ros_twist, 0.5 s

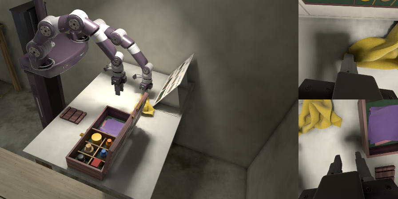R 512 -91 175, 8 0 -100, 1 -100 0, 34. L 607 132 15, 1 -2 -100, -15 -99 2, 0. Base. Camera 972 -1059 1060, -20 73 -66, 93 35 11

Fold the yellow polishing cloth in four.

right_twist: {linear: {x: 0.000, y: 0.000, z: 0.000}, angular: {x: 0.00, y: 0.00, z: 0.00}}
right_gripper: {position: 0.034}
left_twist: {linear: {x: -0.030, y: 0.068, z: 0.000}, angular: {x: 0.01, y: 0.00, z: 0.27}}
left_gripper: {position: 0.003}
cmd_vel: {linear: {x: 0.000, y: 0.000}, angular: {z: 0.000}}
